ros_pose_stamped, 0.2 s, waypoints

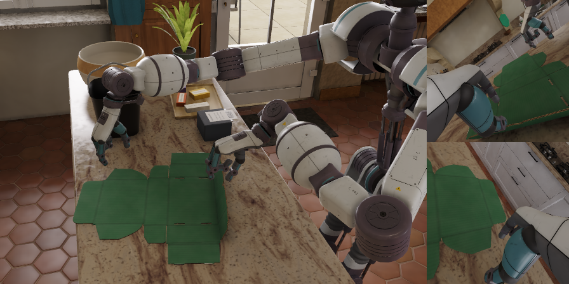R 870 -247 65, -23 -14 -96, 83 50 -26, 53, tips 21 8 154, 22 108 155, 9 54 93. L 582 35 120, 25 5 -97, -97 1 -25, 20, tips 21 -30 153, 23 -87 154, 9 -54 90. Base. Camera 947 1042 938, -27 -79 -55, -95 30 3
right_pose: {position: {x: 0.8702, y: -0.2474, z: 0.0653}, orientation: {x: -0.486, y: -0.864, z: 0.116, w: 0.065}}
right_gripper: {position: 0.0530}
right_thumb: {thumb_x: 0.0211, thumb_y: 0.0075, thumb_z: 0.1535}
right_index: {index_x: 0.0216, index_y: 0.1076, index_z: 0.1547}
right_middle: {middle_x: 0.0086, middle_y: 0.0542, middle_z: 0.0929}
left_pose: {position: {x: 0.5816, y: 0.0354, z: 0.1204}, orientation: {x: -0.700, y: 0.702, z: -0.073, w: 0.108}}
left_gripper: {position: 0.0198}
left_thumb: {thumb_x: 0.0211, thumb_y: -0.0301, thumb_z: 0.1527}
left_index: {index_x: 0.0226, index_y: -0.0867, index_z: 0.1545}
left_middle: {middle_x: 0.0087, middle_y: -0.0538, middle_z: 0.0900}
base: {forward: 0.0000, left: 0.0000, turn_left: 0.000}

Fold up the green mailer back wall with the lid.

right_pose: {position: {x: 0.8700, y: -0.2474, z: 0.0646}, orientation: {x: -0.486, y: -0.864, z: 0.116, w: 0.065}}
right_gripper: {position: 0.0529}
right_thumb: {thumb_x: 0.0211, thumb_y: 0.0073, thumb_z: 0.1535}
right_index: {index_x: 0.0216, index_y: 0.1078, index_z: 0.1547}
right_middle: {middle_x: 0.0087, middle_y: 0.0543, middle_z: 0.0927}
left_pose: {position: {x: 0.5866, y: 0.0348, z: 0.1194}, orientation: {x: -0.635, y: 0.762, z: -0.070, w: 0.108}}
left_gripper: {position: 0.0348}
left_thumb: {thumb_x: 0.0211, thumb_y: -0.0181, thumb_z: 0.1527}
left_index: {index_x: 0.0216, index_y: -0.0977, index_z: 0.1545}
left_middle: {middle_x: 0.0087, middle_y: -0.0538, middle_z: 0.0930}
base: {forward: -0.0002, left: -0.0001, turn_left: 0.000}
